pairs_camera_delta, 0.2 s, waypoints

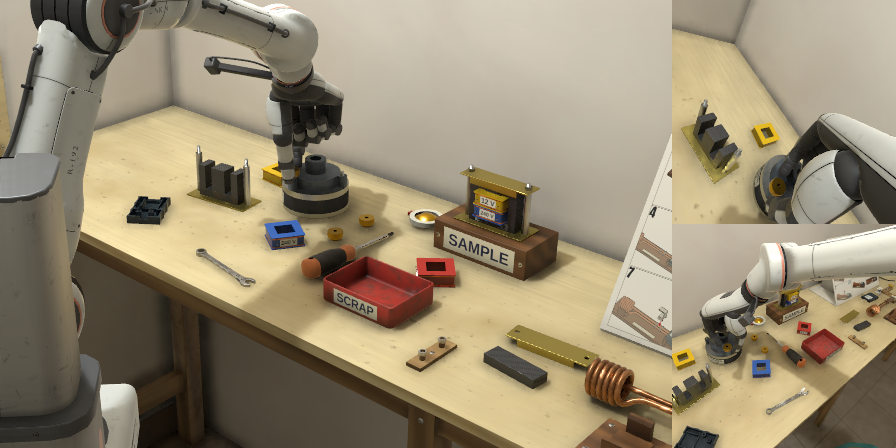R -71 -98 1845, 0 89 45, 20 -44 88, 18, tips 21 39 177, 21 95 178, 9 61 103, -14 57 93, -30 57 83. Base. Camera 799, 1 -90 -43

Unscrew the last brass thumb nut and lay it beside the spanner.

position x=+0 y=+0 z=+0 rotation rx=+0.0 ry=+0.0 rz=-0.2 grip=-1 thumb thumb_x=+0 thumb_y=+2 thumb_z=+0 index index_x=+0 index_y=-2 index_z=+0 middle middle_x=+0 middle_y=+0 middle_z=+3 ring ring_x=+0 ring_y=+0 ring_z=+1 little little_x=+0 little_y=-1 little_z=+1 | base forward=+0 left=+0 turn_left=+0.0
